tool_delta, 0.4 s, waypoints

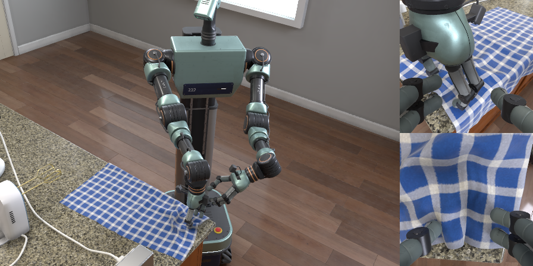R 43 1122 1075, 0 100 1, 44 -1 90, 50, tips 0 -34 145, 12 33 147, -12 32 147. L 104 1037 1121, -85 50 -17, -19 0 98, 50, tips 0 34 145, 12 -33 147, -12 -33 147. Camera 2061, 3 56 83, 100 -6 0

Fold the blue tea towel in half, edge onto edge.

R500500507500500500501t500500500i500500500m500500500 L500500500500500500501t500500500i500500500m500500500
